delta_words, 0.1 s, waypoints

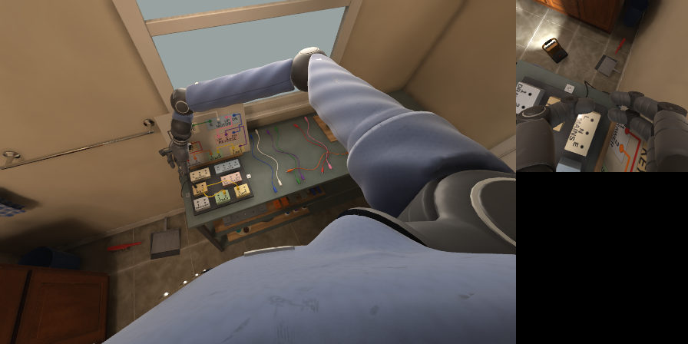R -381 756 477, -35 92 -17, -61 -8 79, 20, tips 0 -22 159, 15 21 160, -15 21 161. Base. Head -19 58. Camera 1733, 0 85 52, 100 0 0

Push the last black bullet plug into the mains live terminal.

R left 17 down 7 away 2 tipaway 4 ccw 8 tipright 10 close 1t500500500i500500500m500500500 B500500500 E500499
